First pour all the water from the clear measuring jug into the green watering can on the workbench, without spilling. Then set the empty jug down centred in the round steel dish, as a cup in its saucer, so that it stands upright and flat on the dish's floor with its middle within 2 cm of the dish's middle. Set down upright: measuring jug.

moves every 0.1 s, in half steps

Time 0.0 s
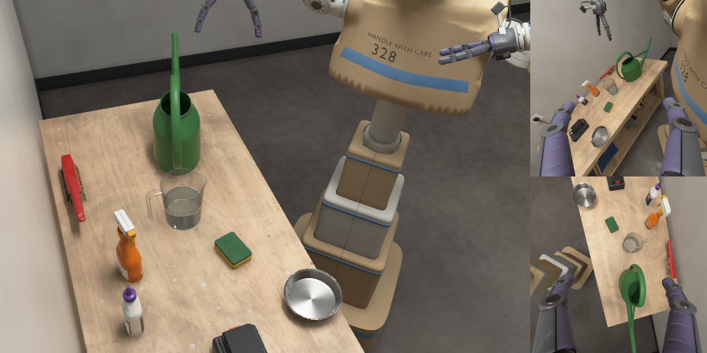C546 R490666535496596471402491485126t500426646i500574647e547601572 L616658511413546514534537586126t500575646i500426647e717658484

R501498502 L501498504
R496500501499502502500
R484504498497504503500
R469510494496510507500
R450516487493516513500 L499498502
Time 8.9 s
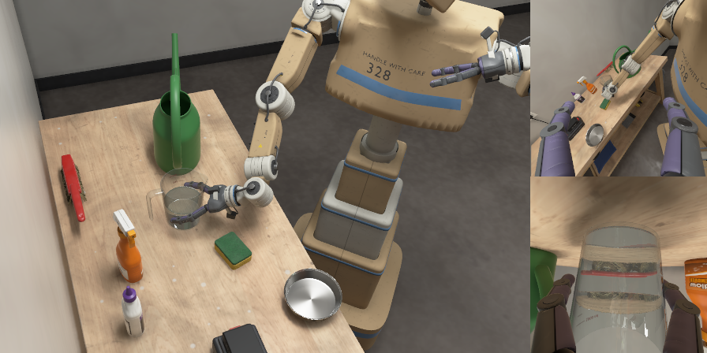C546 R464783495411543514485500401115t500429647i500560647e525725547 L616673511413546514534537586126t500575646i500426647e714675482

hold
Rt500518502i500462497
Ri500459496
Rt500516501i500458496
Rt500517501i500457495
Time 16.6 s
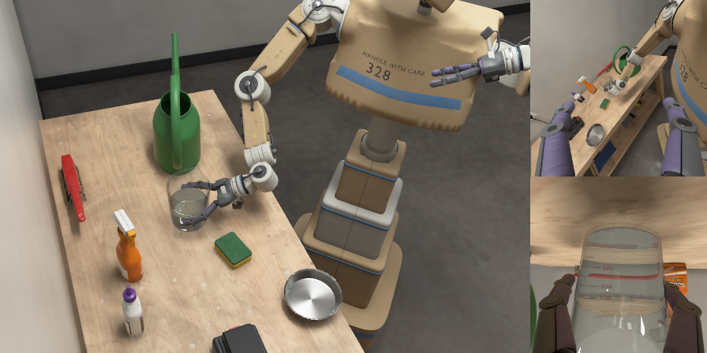C546 R468783493411544487515500401114t500430647i500560646e509728561 L616673511413546514534537586126t500575646i500426647e714675483

Rt500535506i500450496
Rt500530504i500450494
Rt500527502i500446492
Ri500448493
Rt500522501
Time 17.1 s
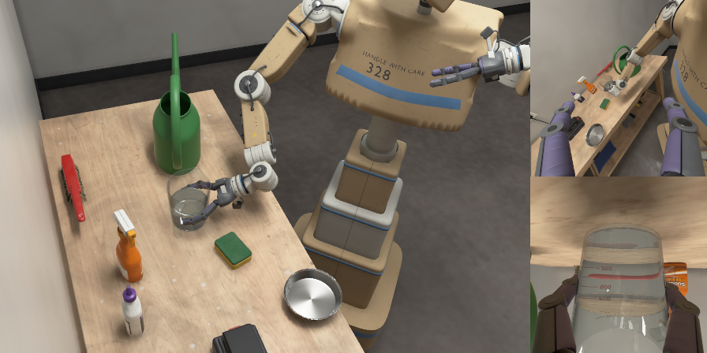C546 R468783494411544487515500401102t500441648i500559647e509728562 L616673511413546514534537586126t500575646i500426647e714675483

hold
hold
R501494502
R502490501500498500500
R500484500500496500500
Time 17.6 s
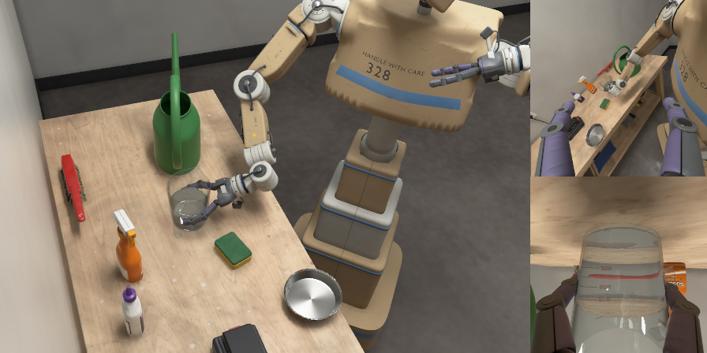C546 R468783493411544486516500401102t500440648i500559647e509728562 L616673510413546514534537586126t500575646i500426647e714675483

R500474500500492500500
R502468499500486500500
R507462498500480500500
R507462496500474500500
R508462494498470499500
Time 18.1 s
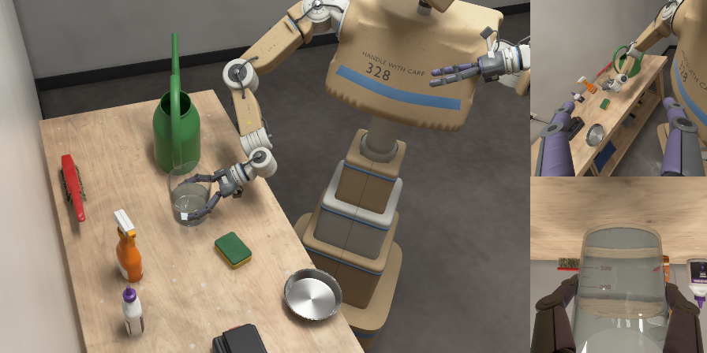C546 R468776492415544472531500405102t500440648i500559647e500723567 L616673511413546514534537586126t500575646i500426647e714675483

R507464496498468499500
R509466498500466500500
R510468503500464500500
R513468507500464500500
R515468512500464500500
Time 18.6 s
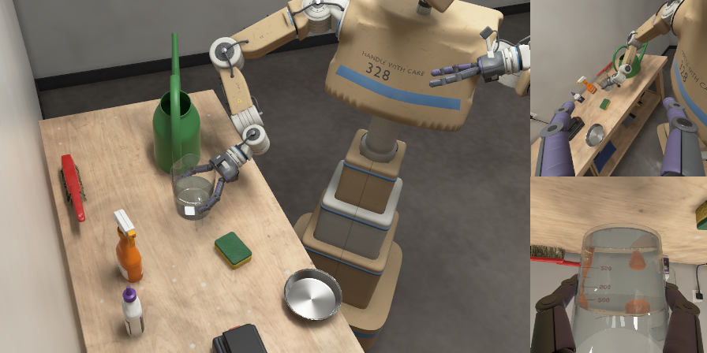C546 R471768491430544444563500422102t500440648i500559647e489713578 L615673511413546514534537586126t500575646i500426647e714675483

R518470517500464500500
R519470523498464499500
R521472530498464499500
R523474539500464500500
R525474546500464500500
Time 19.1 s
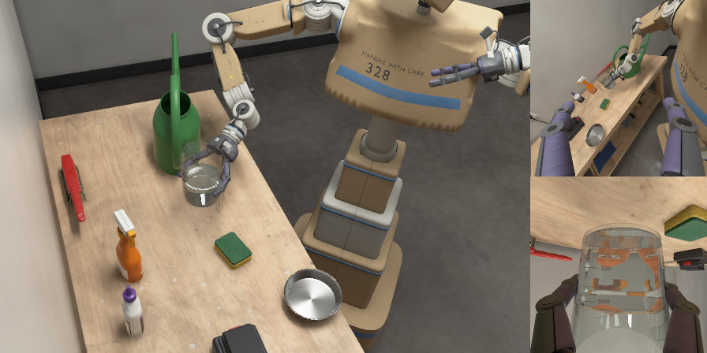C546 R476762497451544425584500445102t500440648i500559647e483703595 L615673511413546514534537586126t500575646i500426647e714675483

R527472555498466499500
R529474563500466500500
R529474570500464500500
R530474576499464496500
R530474582500466494500
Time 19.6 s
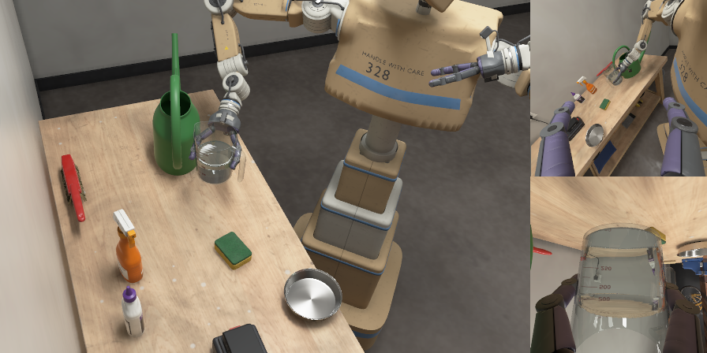C546 R485756516481544412598498478102t500440648i500559647e483691618 L615673511413546514534537586126t500575646i500426647e714675483

R529472586498468491500
R528470590500468485500e534450585
R524468589500470484500e541458579
R519468592499470479500e541460564
R517468591500472477500e538460551
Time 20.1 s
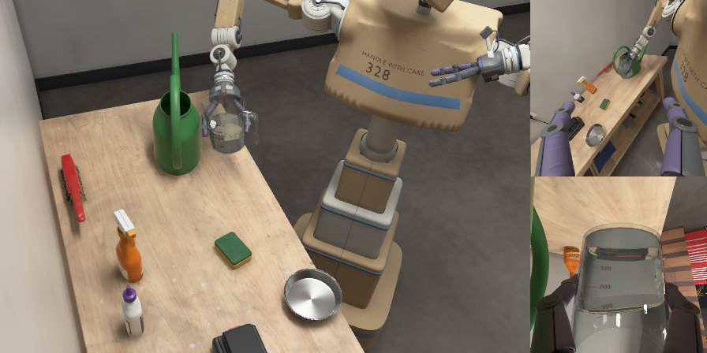C546 R492749538510544411599486504102t500440648i500559647e492678640 L615673511413546514534537586126t500575646i500426647e714675483

R516468589499472479500
R513466584497474479500
R511470577497478481500
R509474560498482485500
R506482541499488489500
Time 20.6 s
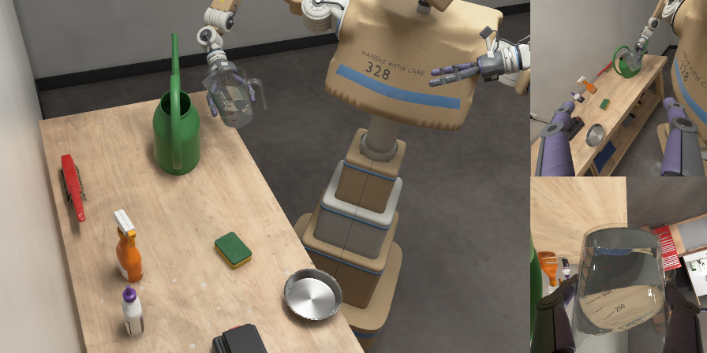C546 R496741560538537415591469527102t500440648i500559647e499670648 L615673511413546514534537586126t500575646i500426647e714675483

R503488528500492492500t500522503i500448493
hold
hold
hold
hold
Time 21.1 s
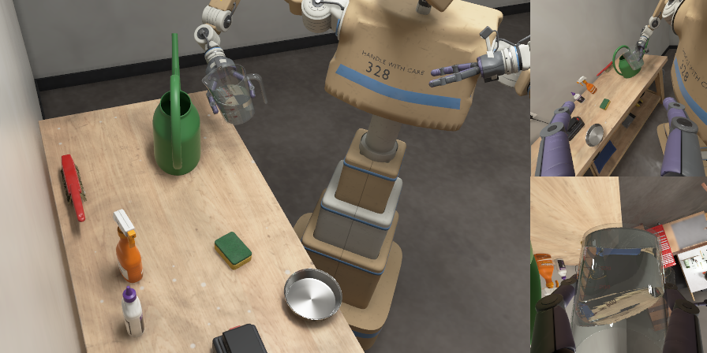C546 R496741562541536416590466529103t500439648i500558647e500670648 L615673511413547514534537586126t500575646i500426647e714675483

hold
hold
R503492503
R505492503
hold
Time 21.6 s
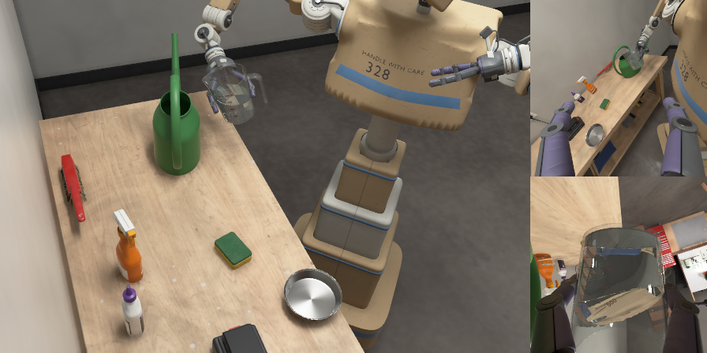C546 R496741562541536416590466529103t500439648i500558647e500670648 L615673511413547514534537586126t500575646i500426647e714675483

hold
hold
R498496501501500498500
R494498500501500496500
R488500499502500492500
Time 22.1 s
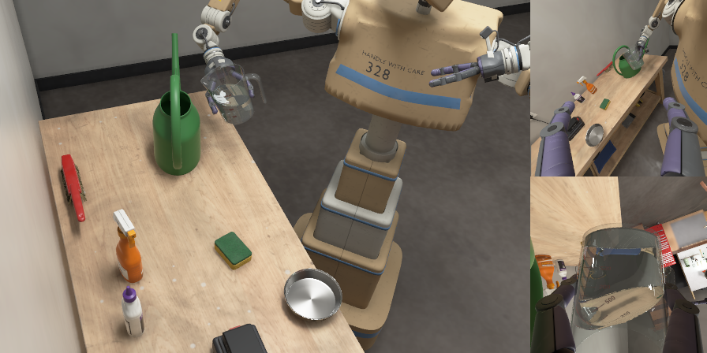C546 R495741562542535416589464529103t500439648i500558647e499670648 L615673511413547514534537586126t500575646i500426647e714675483

R482504499501500488500
R476506498502500484500
R472506497503500482500
R476500498503500480500
R484496500503500480500
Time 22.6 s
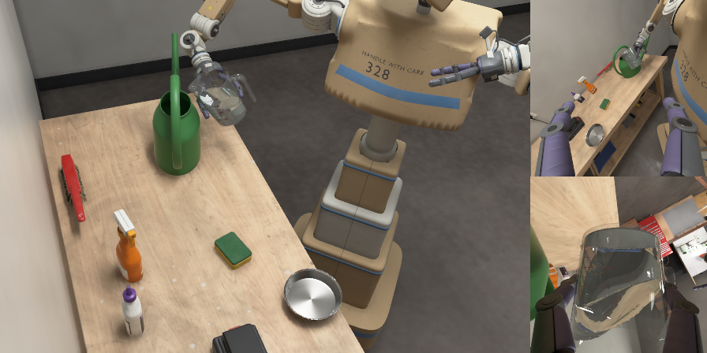C546 R488743561547530417582451528103t500439648i500558647e495678644 L615673511413547514534537586126t500575646i500426647e714675483

R492490500504502478500
R496486501504502478500
R498484501503500480500
R500484500503500482500
R502486501502500484500
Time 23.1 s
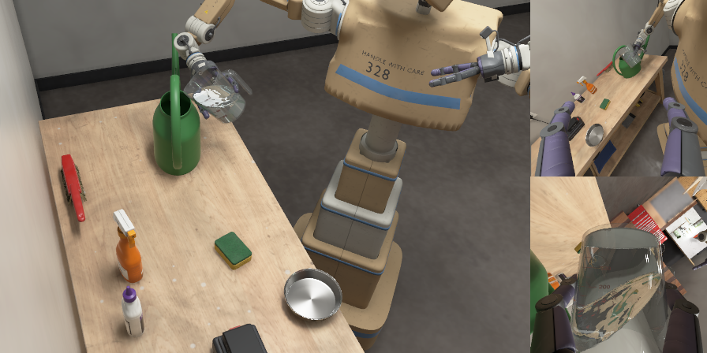C546 R486741561552522417570433526103t500438647i500558647e494683643 L615673511413547514534537586126t500575646i500426647e714675483

R501490502501500488500
R504488501501500490500
R504488501501500490500
R504488501501500488500
R504490501501500488500
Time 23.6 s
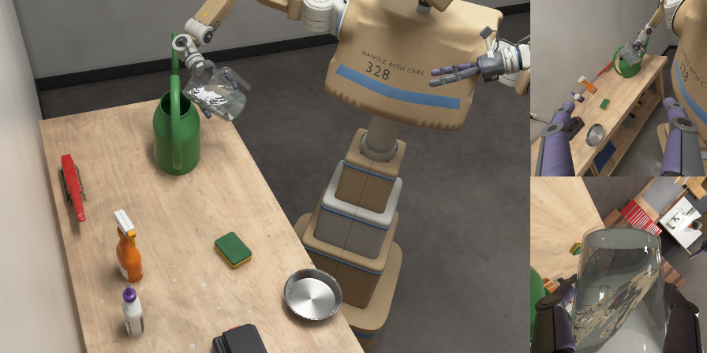C546 R486739561554517418562425525103t500438647i500558647e494686643 L615673511413547514534537586126t500575646i500426647e714675483

R503490503503500490500
R503488503503500490500
R504488501501500488500
R504488501501500488500
R504488501501500490500
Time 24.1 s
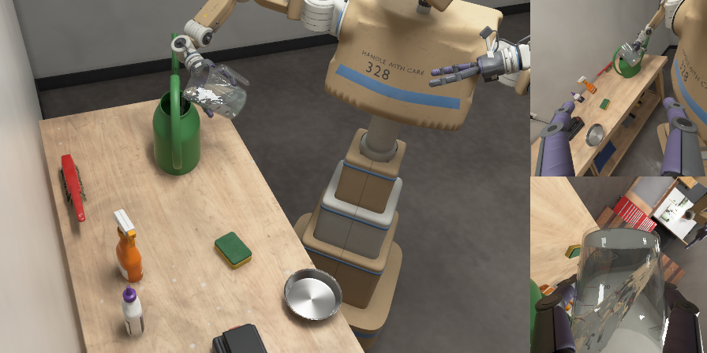C546 R487737561556512418553419524103t500438647i500558647e495688644 L615673511413547514534537586126t500575646i500426647e714675483

R504488501501500490500
R504488501503500488500
R503486503503500488500
R501488502501500490500
R502488501501500490500
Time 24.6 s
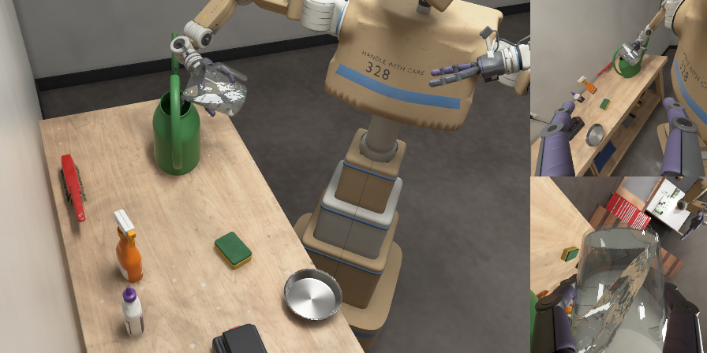C546 R486735561557507418544413523103t500438647i500558647e496691645 L615673511413547514534537586126t500575646i500426647e714675483

R502486501501500490500
R502486501503500490500t500523503i500448493
R502488501503500488500
R500488500501500488500
R499486502501500490500
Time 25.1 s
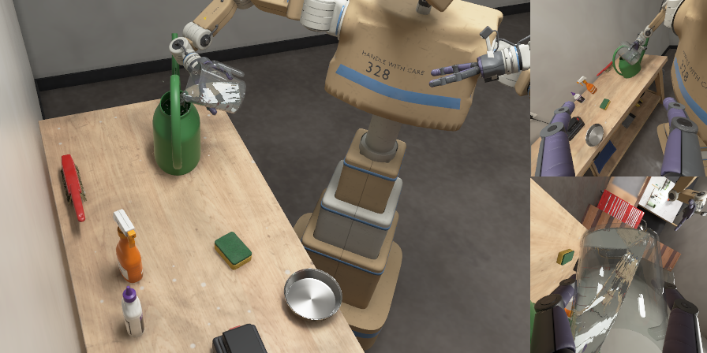C546 R486733561557502418535409522103t500437647i500557647e496694645 L615673511413547514534537586126t500575646i500426647e714675483

R499486502501500490500
R499488502501500490500
R500488500503500488500
R500486500503500488500
R500486500501500490500
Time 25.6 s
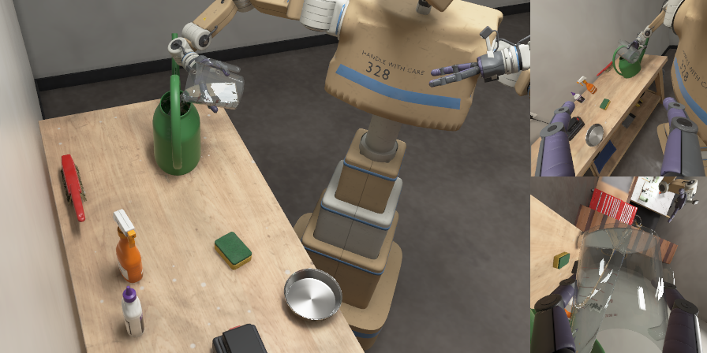C546 R485730561557497418523405520103t500437647i500557647e497697645 L615673511413547514534537586126t500575646i500426647e714675483

R498488501501500490500
R498488501501500490500
R499488502503500488500
R500488500503500488500
R498486499501500490500
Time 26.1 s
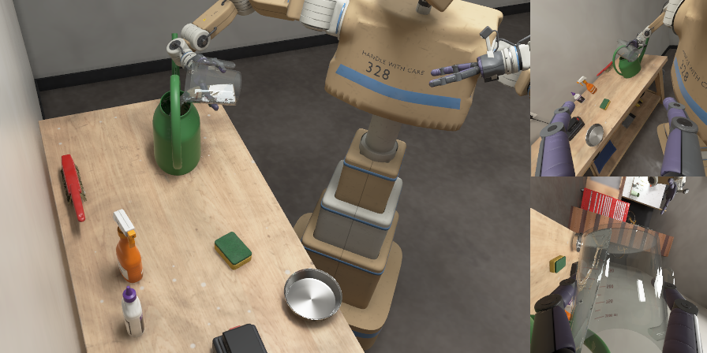C546 R484728561557492418514403519103t500438647i500557647e498700645 L615673511413547514534537586126t500575646i500426647e714675483

R498486499501500490500
R498488501501500488500
R498486501502500486500
R498486501502500486500
R496486499502500484500
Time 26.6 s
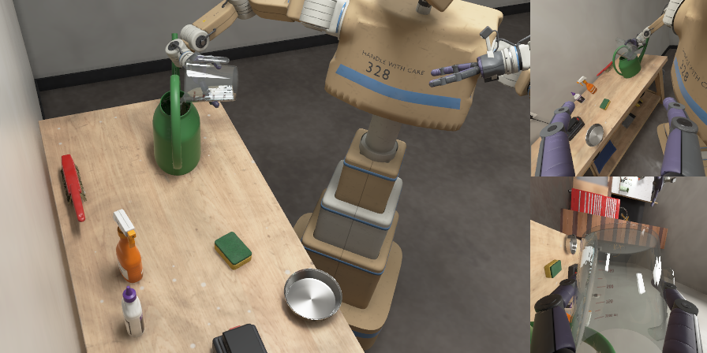C546 R482726560555486418501402518103t500438647i500557647e499703645 L615673511413547514534537586126t500575646i500426647e714675483

R496486499502500486500
R498488501501500488500
R499490502500500492500
R502492501502500494500
hold
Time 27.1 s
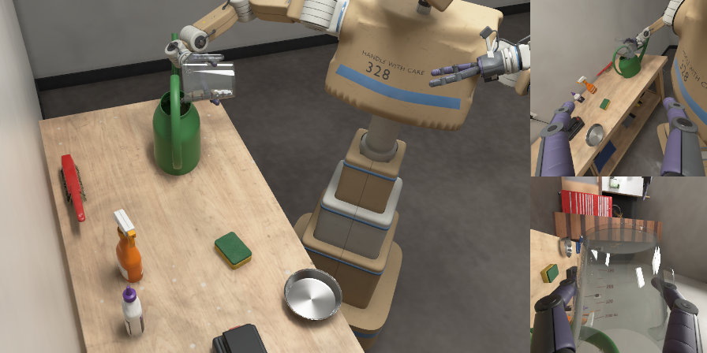C546 R481724560554482418491402516103t500438647i500557647e500705645 L615673511413547514534537586126t500575646i500426647e714675483

hold
R501496502
hold
hold
hold
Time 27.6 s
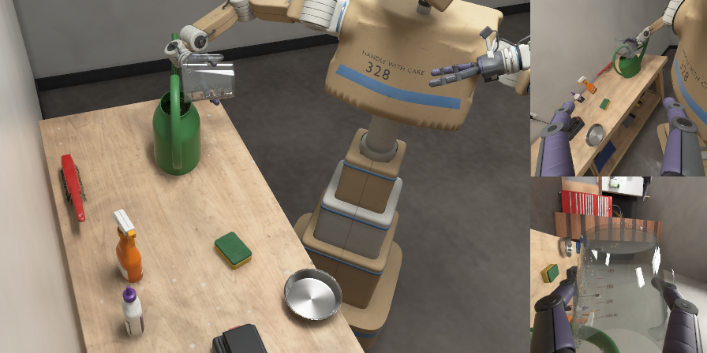C546 R481724560554482418491402516103t500438647i500557647e499705645 L615673511413547514534537586126t500575646i500426647e714675483

hold
R504496501
hold
hold
hold
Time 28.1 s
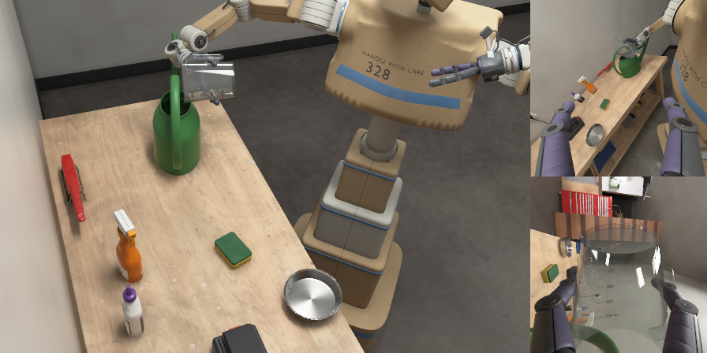C546 R481724560554482418491402516103t500438647i500557647e499705645 L615673511413547514534537586126t500575646i500426647e714675483

hold
hold
hold
hold
hold
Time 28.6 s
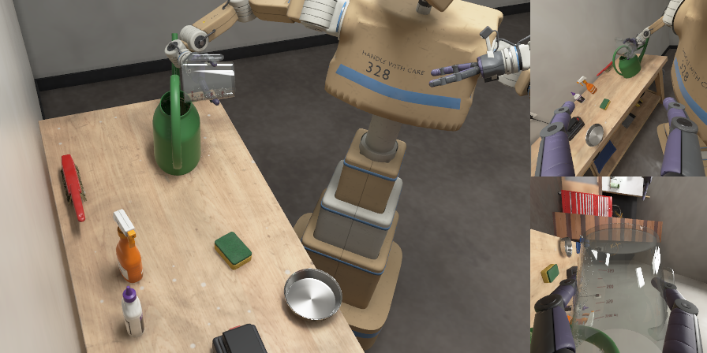C546 R481724560554482418491402516103t500438647i500557647e499705645 L615673511413547514534537586126t500575646i500426647e714675483

hold
hold
hold
hold
hold
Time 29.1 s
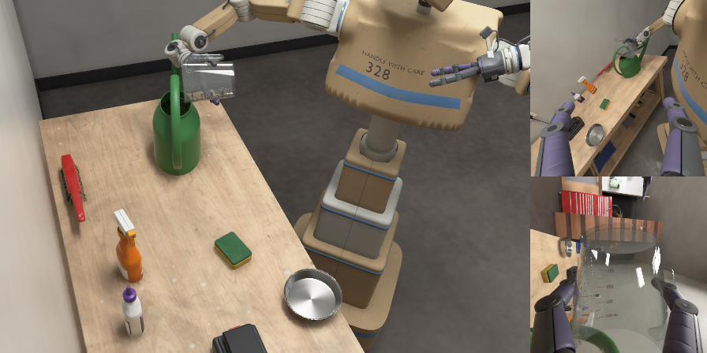C546 R481724560554482418491402516103t500438647i500557647e499705645 L615673511413547514534537586126t500575646i500426647e714675483

hold
hold
hold
hold
hold
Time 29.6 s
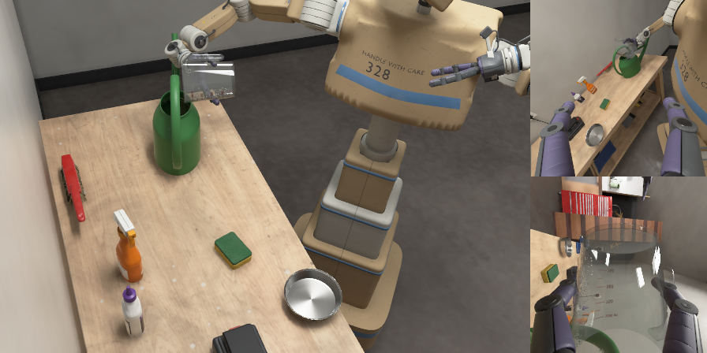C546 R481724560554482418491402516103t500438647i500557647e499705645 L615673511413547514534537586126t500575646i500426647e714675483

hold
hold
R506498502499500504500
R508502502498500508500
R510506503498500516500
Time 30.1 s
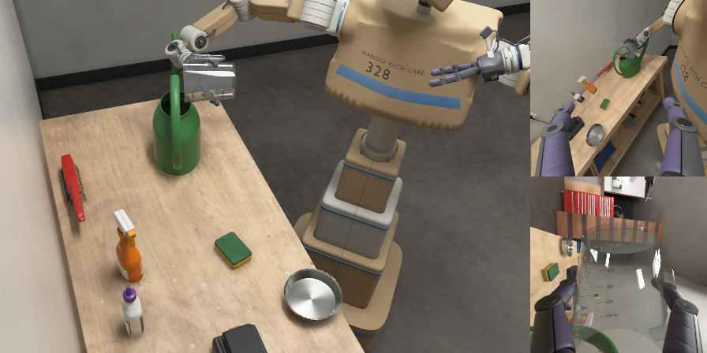C546 R482725560555483418495402517103t500438647i500557647e499705645 L615673511413547514534537586126t500575646i500426647e714675483

R512512503498500524500
R516516502496500530500
R518520501495500536500
R521518497496500540500
R524512488496502538500
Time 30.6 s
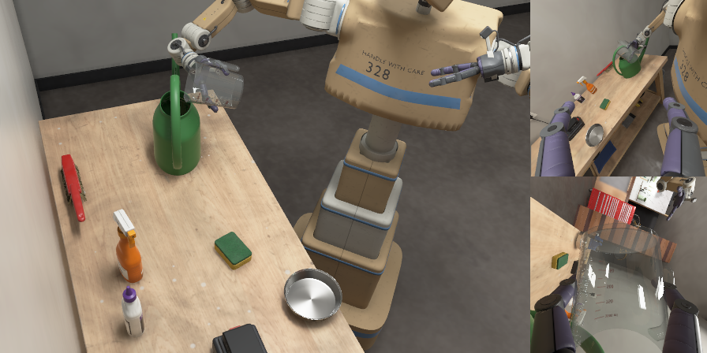C546 R485730560557496418523405520103t500438647i500557647e497697645 L615673511413547514534537586126t500575646i500426647e714675483

R531502469497502534500
R535490451498502532500
R543482431500504531500
R549478414501506529500
R552482402501506527500
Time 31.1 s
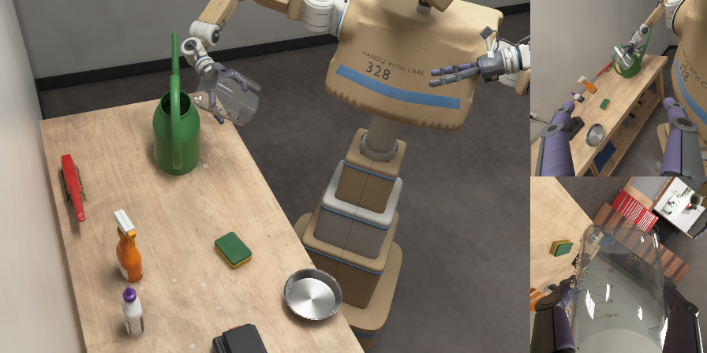C546 R496728541553513416553418520103t500438647i500557647e494686643 L615673511413547514534537586126t500575646i500426647e714675483

R556492397499506527500
R556504397499506527500
R556512397501508527500
R556518395501508527500
R556518395501508527500
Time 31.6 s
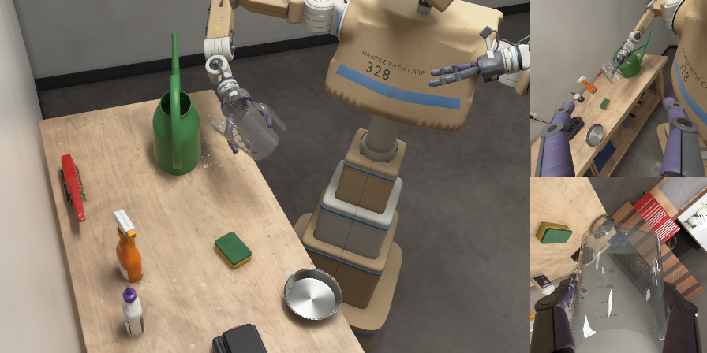C546 R511732512543526414573434517103t500438647i500557647e485686626 L615673511413547514534537586126t500575646i500426647e714675482

R556520395501508527500
R557522393501506527500
R554522396501506527500
R554526394501508527500e501508362
R556532395501508527500
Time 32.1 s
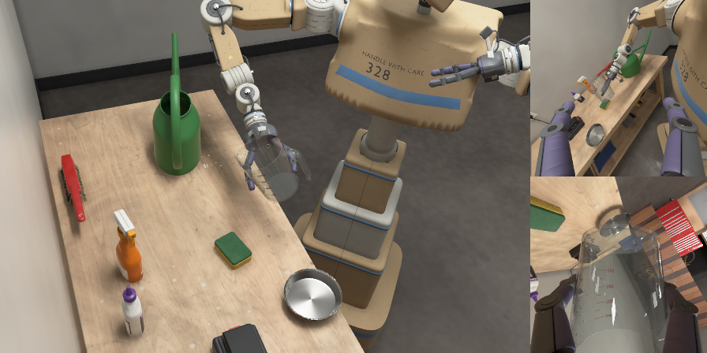C546 R524740486532535412587452513103t500438647i500557647e480690593 L615673511413547514534537586126t500575646i500426647e714675483

R556534397501508529500
R556538397501508529500
R554540396499508527500
R551540400499508527500e573522379
R551538398501506527500
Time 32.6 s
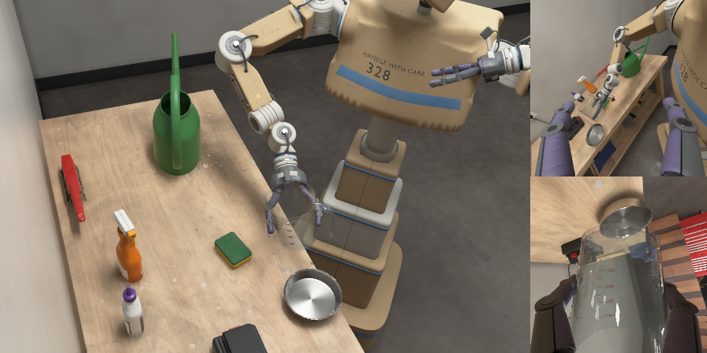C546 R539752457517541410597475507103t500438647i500557647e494696559 L616673511413547514534537586126t500575646i500426647e714675483

R549536399501506527500
R548540403500508525500
R542542418500508523500
R533542430501506519500
R521538452500504515500
